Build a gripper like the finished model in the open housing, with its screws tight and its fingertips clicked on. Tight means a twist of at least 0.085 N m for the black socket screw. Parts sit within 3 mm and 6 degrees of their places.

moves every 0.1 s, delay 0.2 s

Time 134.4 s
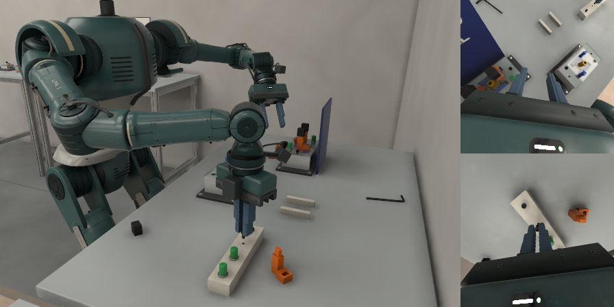C520 R506594409500600500574500433008e431545414 L532574514517577438404499472040e506536621

R492490541500483500500
R491494542500483501500
R492494542500482501500
R492495543501482500500
R492495543501483500500e505496502
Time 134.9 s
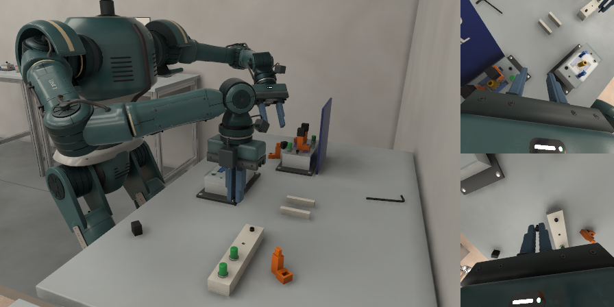C520 R501588431500600499592499460008e430546413 L532574514517577438404499472040e506536621

R491495542500483500500e507493502
R492494542500483500500e510495505
R492496543501483501500e511492505
R492497541501483501500e513491507
R493501537500484500500
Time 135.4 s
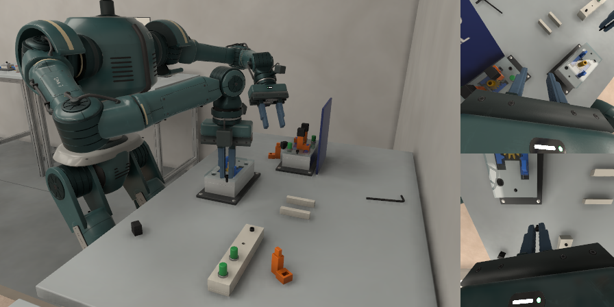C520 R497586454500600500600500492008e434544415 L532574514517577438404499472040e506536621

R494505532500487500500
R496509522500491500500
R498510512501494500500
R499507504501497500500
hold
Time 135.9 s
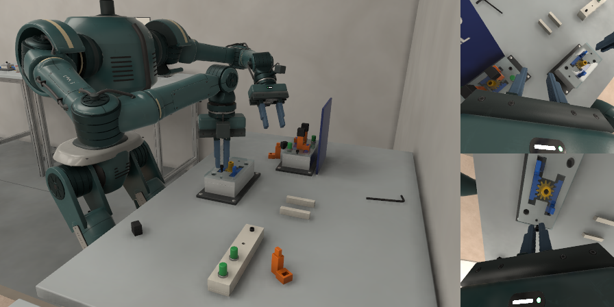C520 R494588468500600499599500512008e438544419 L532574514517577438404499472040e506536621

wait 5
R500501500
R500501499499500500500
R500502499
R500502499
R500504500
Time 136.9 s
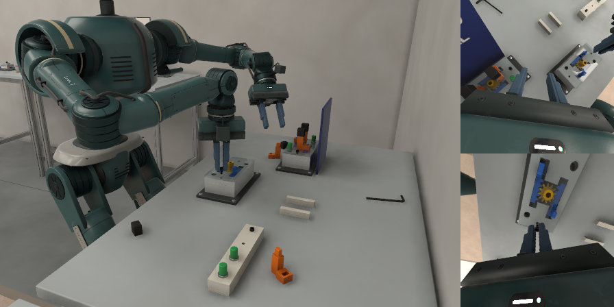C520 R494590469500600499599500514008e438545419 L532574514517577438404499472040e506536621

R500505500
R500506500
R500506500
R500506500
R500504500
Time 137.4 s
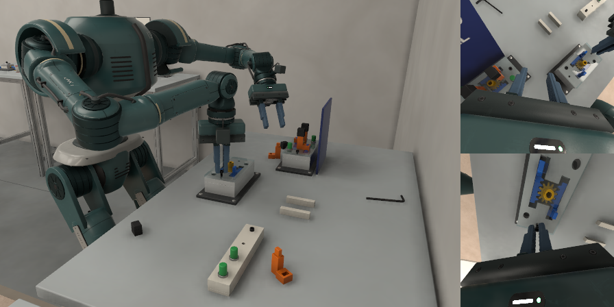C520 R494592468500600499599500514008e438546419 L532574514517577438404499472040e506536621

R500500500
hold
hold
hold
hold
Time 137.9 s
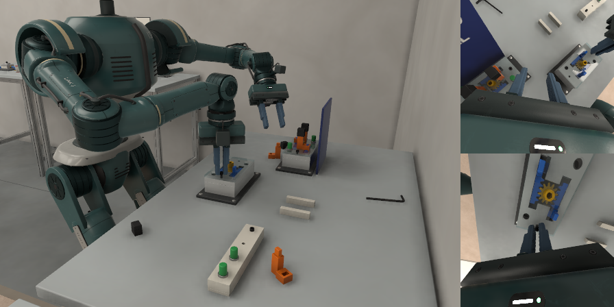C520 R494593469500600499599500514008e438546419 L532574514517577438404499472040e506536621

hold
R500500499500522500500
R500500499500545500500
R500500499500553500500
R500500499500554500500
R499500499499555500500e500499500
R499500499499554500500
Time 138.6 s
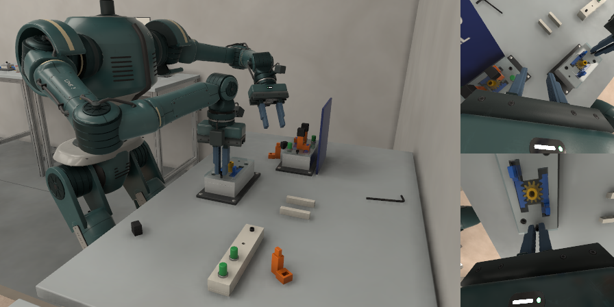C520 R494593469500600500593500463008e438548420 L532574514517577438404499472040e506536621

R499500500499554500500
R499500500500554500500e501497499
R499500500500554500500
R499500500500554500500
R499500500500554501500e500500500
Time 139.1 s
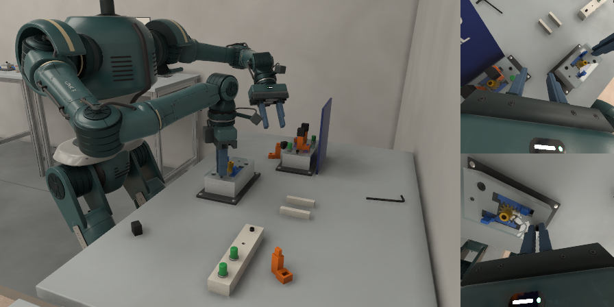C520 R494593468500600500518500402008e438549420 L532574514517577438404499472040e506536621

R499500500500555501500e501495499
R499500500499554500500
R499500500499554500500
R499500501500554500500e500499499
R499500501500555500500
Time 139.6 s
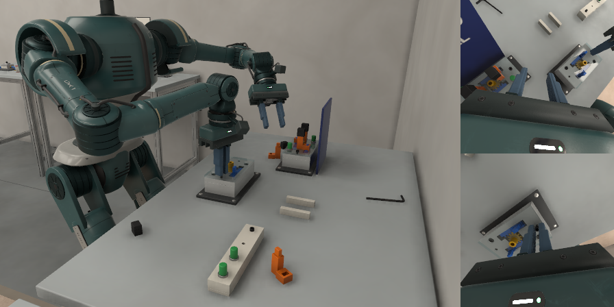C520 R494593468500600500426500433008e437549420 L532574514517577438404499472040e506536621

R499500501500555500500
R500500501500550500500
R500500501500531500500
R500500501501512500500
hold
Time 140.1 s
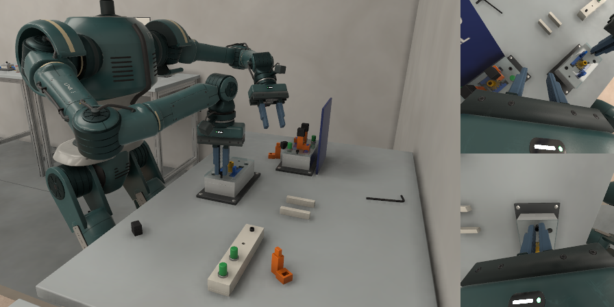C520 R494593468500600500403500525008e437551421 L532574514517577438404499472040e506536621

hold
R500500500500477500510
R500500500500454500509
R500500500500445500500
R500500500500445500500
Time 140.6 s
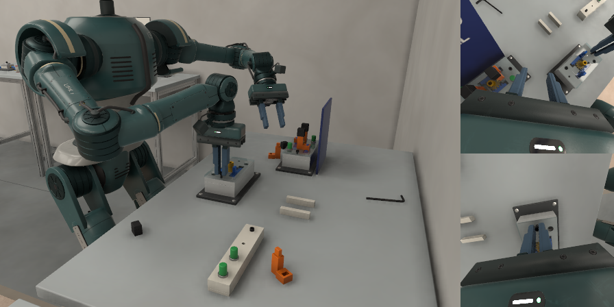C520 R493593468500600501403500523011e437551421 L532574514517577438404499472040e506536621

R500500500500445501500
R500500499500445500500
R500500500501445500500
R500500500500445500500
R500500500500445500500
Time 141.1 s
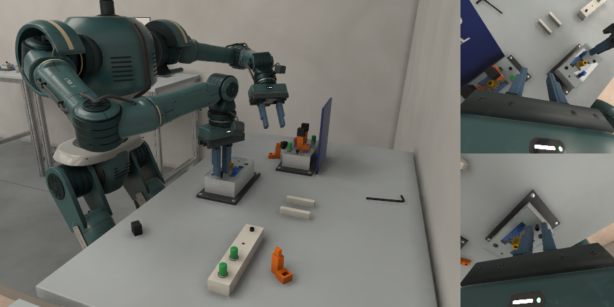C520 R493593468500600500437500422017e438545419 L532574514517577438404499472040e506536621

R500500500500444500500
R500499499500444500500
R500500499500445501500
R500500500501445501500
R500500501501445500500
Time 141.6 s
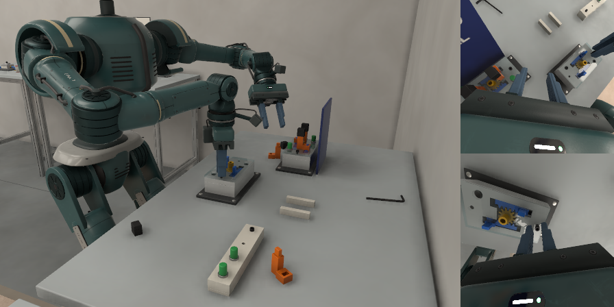C520 R493593468500600499525499403017e438542418 L532574514517577438404499472040e506536621

R500499500500445500500
R500500500500445500500
R500501500501445500500
R500500500501445500500
R500499500500444500500
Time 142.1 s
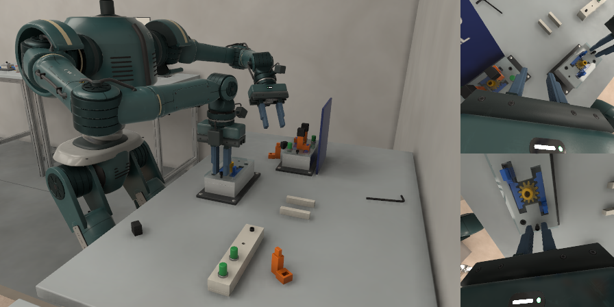C520 R493593468500600499596500471017e439538418 L532574514517577438404499472040e506536621

R500500500500445500500
R500500500500445501500
R500500500500445501500
R500500500500445500500
R500500500500447500500
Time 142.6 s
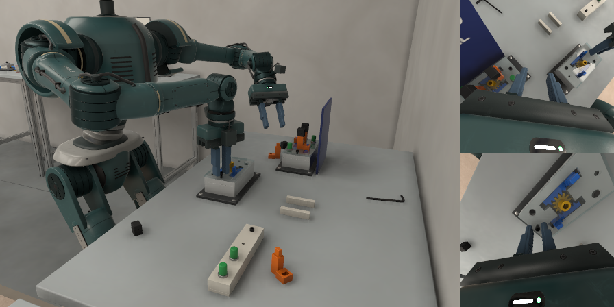C520 R493593468500600500574500567017e439536417 L532574514517577438404499472040e506536621

R500500500500460500500
R500500500500474500500
R500500500500480500500
R500500500500482500500
R500500500500482500500
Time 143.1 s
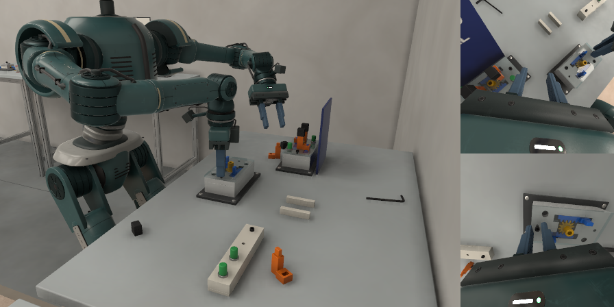C520 R493593468501600500499500600017e439534417 L532574514517577438404499472040e506536621

R500500500500487500483
R500500500500513500500
R500500500500540500500
R500500500500553500500
R500500500500556500500
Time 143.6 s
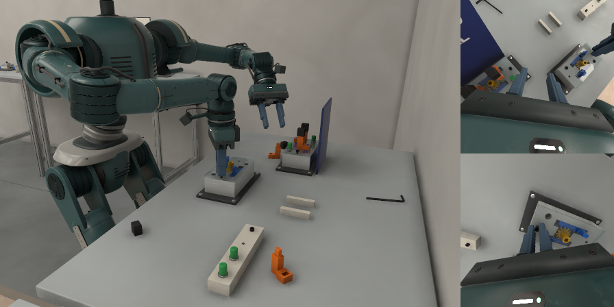C520 R493593468501600500495500600009e439534417 L532574514517577438404499472040e506536621

R500500500500556500500
R500500500500555500500
R500500499500555500500
R500500499499555500500
R500500499499556500500
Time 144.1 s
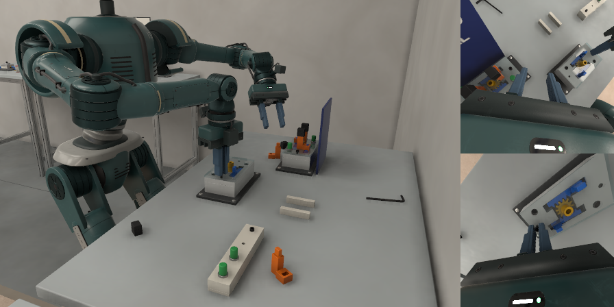C520 R493593469500600500577500564008e439536417 L532574514517577438404499472040e506536621

R500500499499556500500
R500500499499556499500
R499500499499556499500
R499500499500556500500
R499500499500555500500
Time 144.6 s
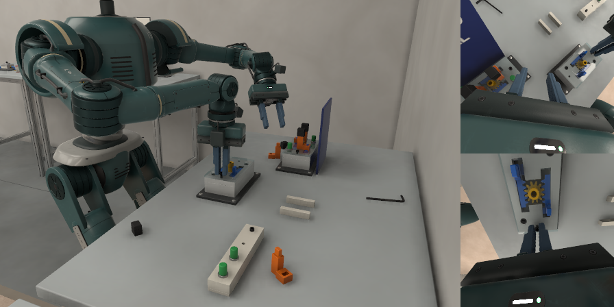C520 R494593469500600499590500457008e439540418 L532574514517577438404499472040e506536621

R499500499499555500500
R499500499499556500500e500503501
R499500500500555500500
R499500500500555500500
R499500500500555500500
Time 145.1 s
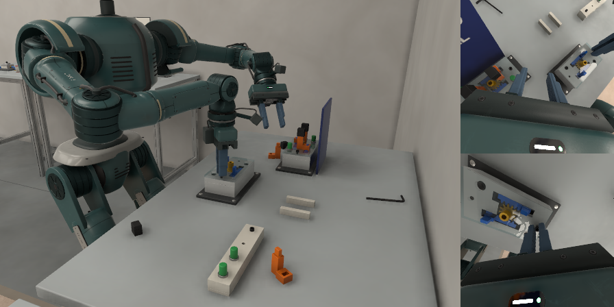C520 R494593468500600500509500400008e438542418 L532574514517577438404499472040e506536621

R499500500500556501500
R499500500500556501500
R499500501500555500500
R499500501499555500500
R499500501500556500500
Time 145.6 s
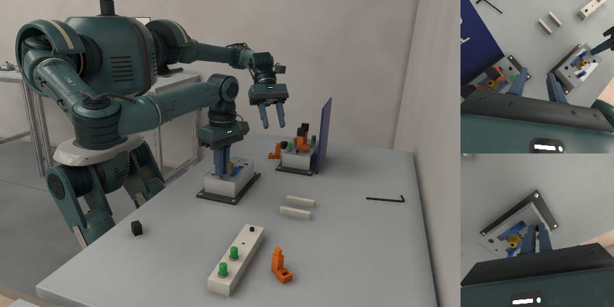C520 R494593468499600501425500433008e438546419 L532574514517577438404499472040e506536621

R499500501500556500500
R500500501500551500500
R500500501500532500500
R500500501500512500500
hold
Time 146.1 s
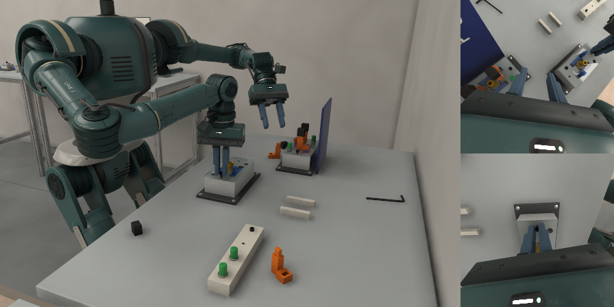C520 R494593468500600500404500528008e437550420 L532574514517577438404499472040e506536621

hold
R500500501501477500510
R500500501501454500509
R500499500500445500500
R500500499500444500500
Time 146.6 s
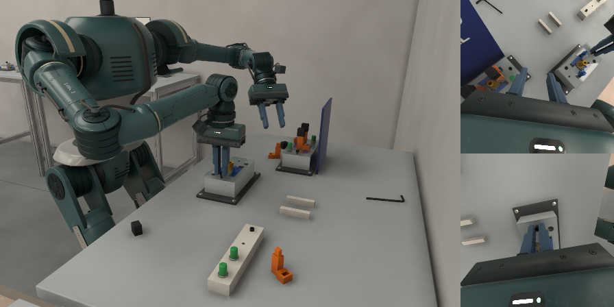C520 R493593469500600501401500516017e437549420 L532574514517577438404499472040e506536621

R500500499500444500500
R500500499500445501500
R500500500500445500500
R500500500501444500500
R499500500500444500500
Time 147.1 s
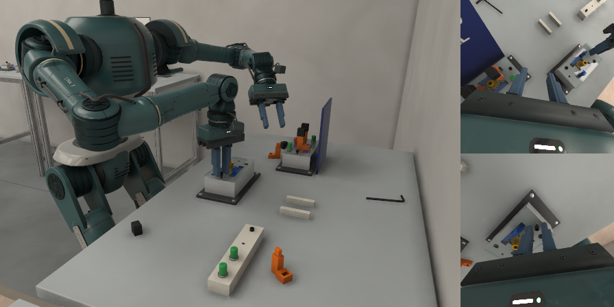C520 R493593468499600500428499431017e438545419 L532574514517577438404499472040e506536621

R500500500500445500500
R500500500500444500500
R501500499500445500500
R500500500501445501500
R500500500501444501500
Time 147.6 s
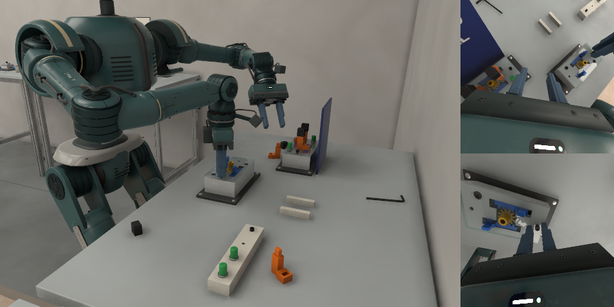C520 R493593468500600499523499403017e439541418 L532574514517577438404499472040e506536621

R500499500500444500500
R500500500500445500500
R500500500500444500500
R500500500501444500500
R500500500501445500500
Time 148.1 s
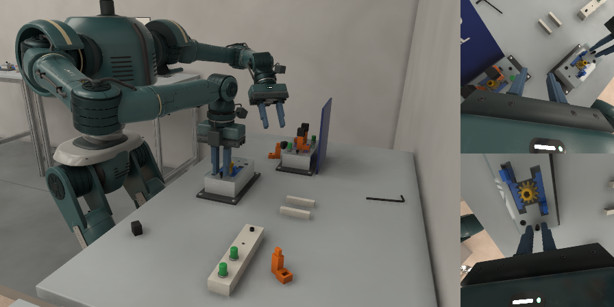C520 R493593468500600499595500470017e439538418 L532574514517577438404499472040e506536621

R500500500500445500500
R500500500500444500500
R500500500500444501500
R500500500500445501500
R500500501500445500500
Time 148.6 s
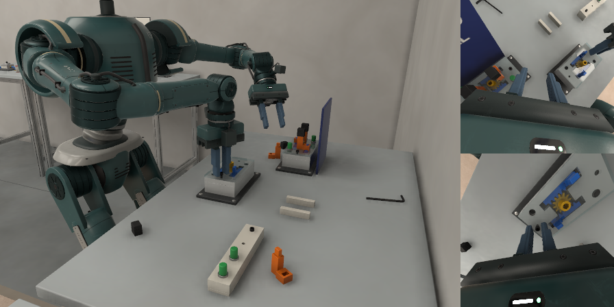C520 R493593468501600500574499567017e439535417 L532574514517577438404499472040e506536621

R500500500500444500500
R500500499500452500483
R500500500500490500500
R500500500500532500500
R500500500500552500500
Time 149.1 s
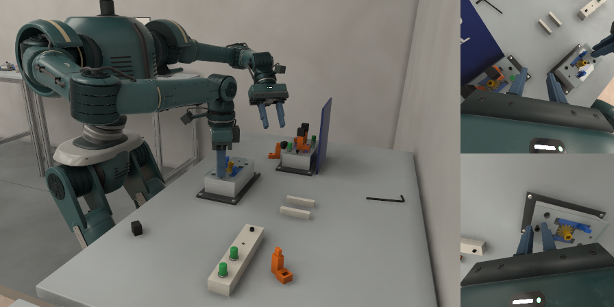C520 R494593468501600500485500599016e439533417 L532574514517577438404499472040e506536621

R500500500500553500500
R500500500500540500500
R500500500500527500500
R500500500500520500500
R500500499500518500500
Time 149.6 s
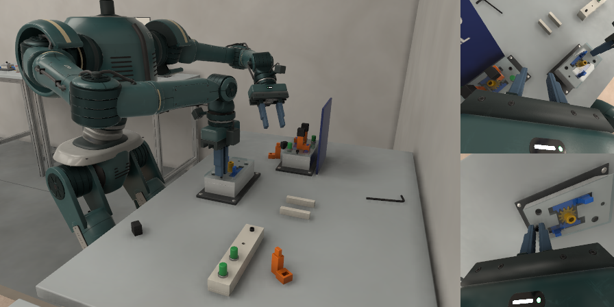C520 R493593469500600500558500581008e439535417 L532574514517577438404499472040e506536621

R500500499500518500500
R500500499499521500500
R500500499499534500500
R500500499500547500500
R500500499500553500500
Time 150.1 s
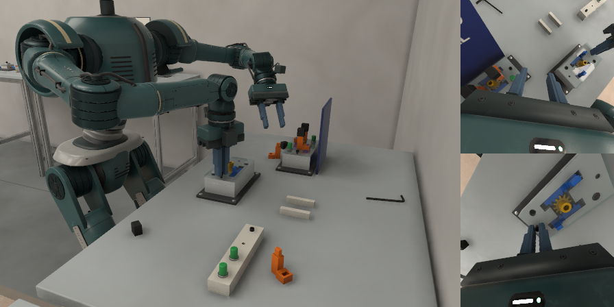C520 R494593469500600500585500553008e439536417 L532574514517577438404499472040e506536621

R500500499499555500500
R500500499499556500500
R499500499499556500500
R499500499499555500500
R499500499499555500500
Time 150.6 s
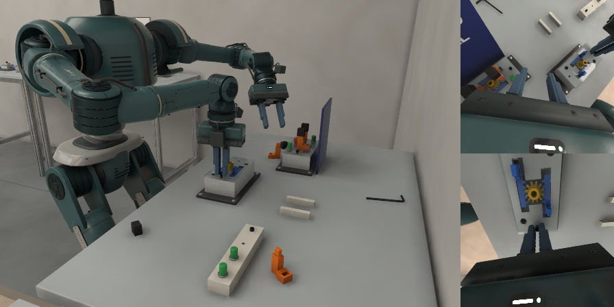C520 R494593469500600500594500467008e439539418 L532574514517577438404499472040e506536621

R499500499499556500500
R499500499499556500500
R499500500499556500500
R499500500500555500500
R499500500500555500500
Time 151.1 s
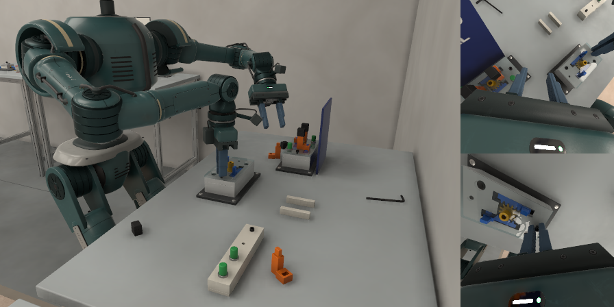C520 R494593468500600500520500402008e438542418 L532574514517577438404499472040e506536621

R499500500500556500500
R499500500500556500500
R499500501500555500500
R499500501500555501500
R499500501500556501500e500505502
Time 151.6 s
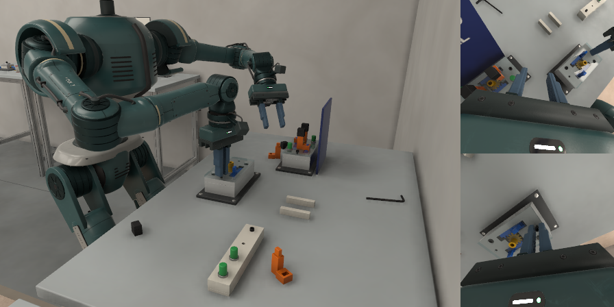C520 R494593468500600501425500433008e438546419 L532574514517577438404499472040e506536621

R499500501500555500500
R500500501500551500500
R500500501500533500500
R500500501500512500500
hold
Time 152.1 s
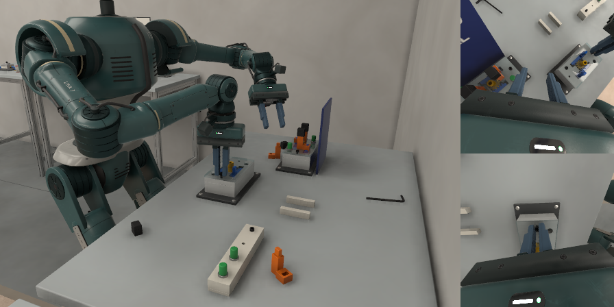C520 R494593468500600501406500533008e437550420 L532574514517577438404499472040e506536621

hold
R500500501500477500510
R500500501500454500509
R500500501501444501500
R500499499501444501500
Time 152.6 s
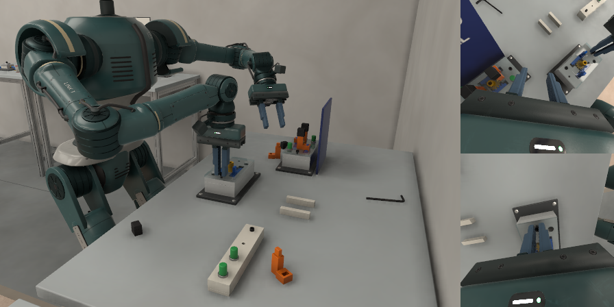C520 R494593468500600500403500526009e437550420 L532574514517577438404499472040e506536621

R500500499500445500500
R500500500500445500500
R500500500500444500500
R500500499501444500500
R500500500501445500500
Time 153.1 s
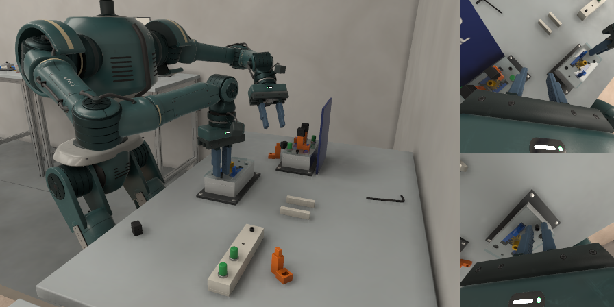C520 R494593469499600500436499423017e438544419 L532574514517577438404499472040e506536621

R500500500500445500500
R500500500500444500500
R500499500500444500500
R499500500500445500500
R500500500501445500500
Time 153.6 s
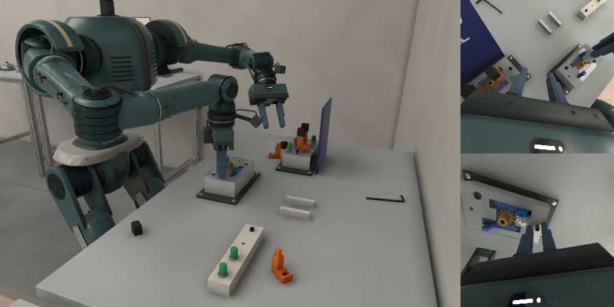C520 R494593469500600499523500403017e439541418 L532574514517577438404499472040e506536621

R500500500501444501500
R500500500500444501500
R500500500500444500500
R500500500500444500500
R500500500501445500500
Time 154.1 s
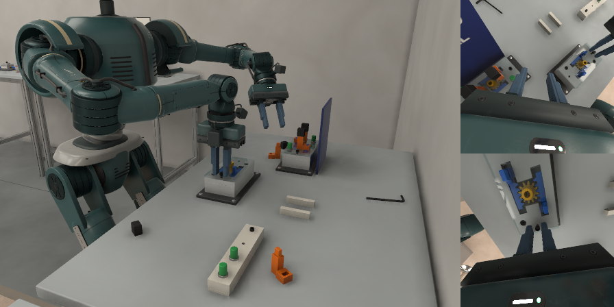C520 R493593468500600499595500470017e439538418 L532574514517577438404499472040e506536621

R501500500501445500500
R500500499500445500500
R500500500500445500500
R500500501500444501500
R500500500500444501500
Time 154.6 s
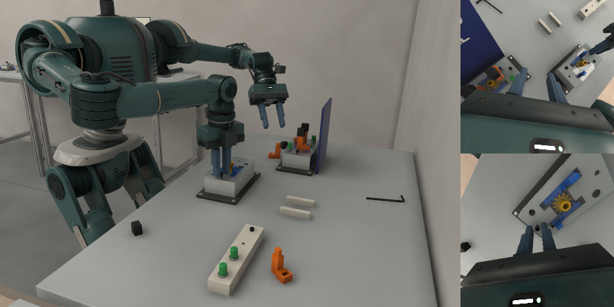C520 R494593468501600500575500567017e439535417 L532574514517577438404499472040e506536621

R500500500500444500500
R500500500500452500483
R500500500500490500500
R500500500500532500500
R500500500500552500500
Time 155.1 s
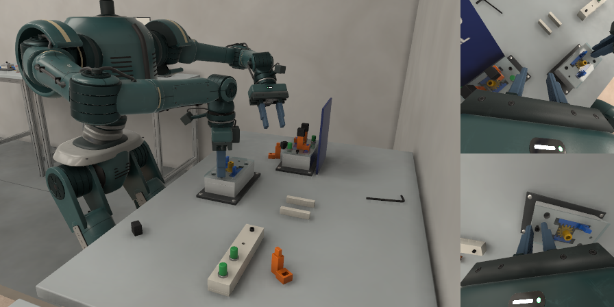C520 R493593468501600500485500599016e439533417 L532574514517577438404499472040e506536621

R500500500500555500500
R500500500500556500500
R500500500499556500500
R500500500499556500500
R500500499500555499500
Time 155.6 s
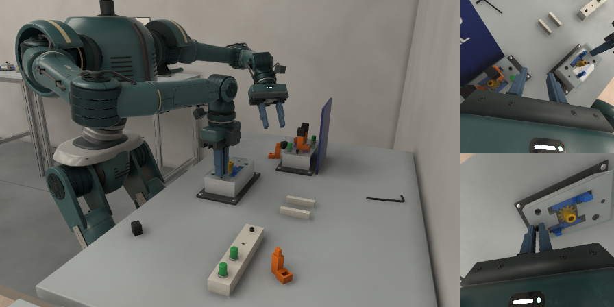C520 R494593469500600500562500579009e439535417 L532574514517577438404499472040e506536621

R500500499500555499500
R500500499499556500500
R500500499499556500500
R499500499500556500500
R499500499500556500500
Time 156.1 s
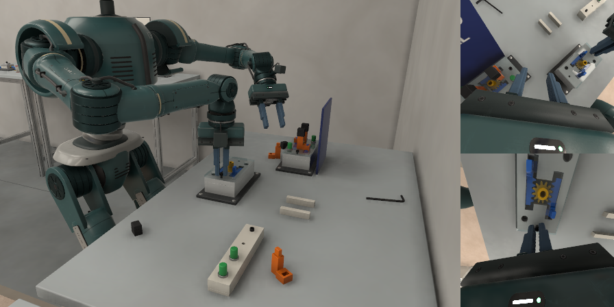C520 R494593469500600499597500477008e439538418 L532574514517577438404499472040e506536621

R499500499499555500500
R499500500499555500500
R499500500499556500500
R499500500500556500500
R499500500500556500500
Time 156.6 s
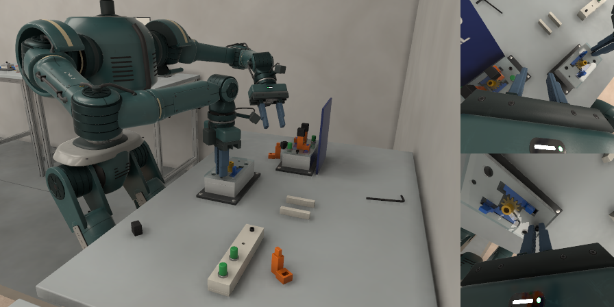C520 R494593468500600500530500405008e438542418 L532574514517577438404499472040e506536621

R499500500500555500500
R499500500500555500500
R499500500500555500500
R499500500500556501500
R499500500500556501500
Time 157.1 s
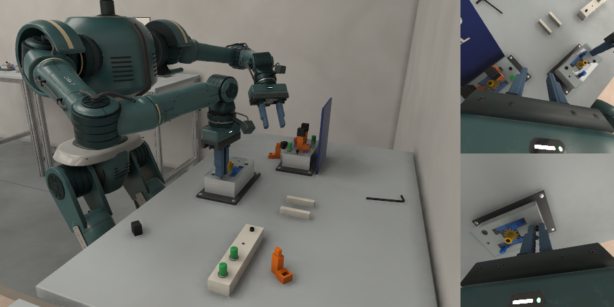C520 R494593468500600500441500419008e438545419 L532574514517577438404499472040e506536621

R499500501500556500500e500505502
R500500501499555500500
R500500501500551500500
R500500500500532500500
R500500500500512500500
